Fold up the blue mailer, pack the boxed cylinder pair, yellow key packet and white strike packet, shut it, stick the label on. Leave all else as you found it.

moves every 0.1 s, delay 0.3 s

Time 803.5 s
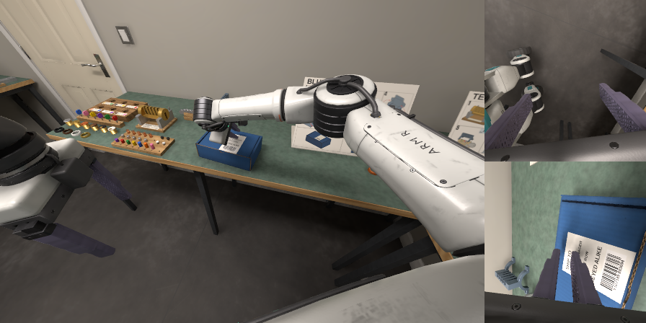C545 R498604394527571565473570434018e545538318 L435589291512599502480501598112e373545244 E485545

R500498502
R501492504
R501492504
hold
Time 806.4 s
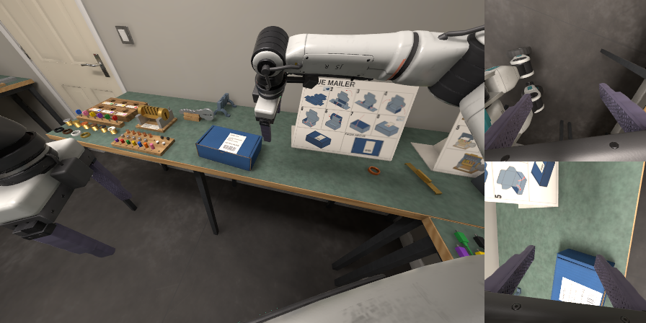C545 R528580371519587546467550420100e585521312 L435589291512599502480501598112e373545244 E485545

hold
hold
hold
hold
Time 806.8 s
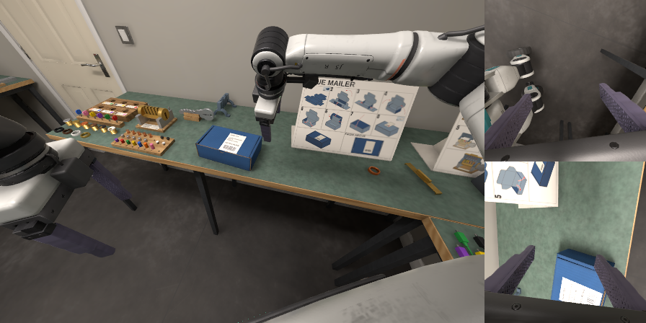C545 R528580371519587546467550420100e585521312 L435589291512599502480501598112e373545244 E485545

done
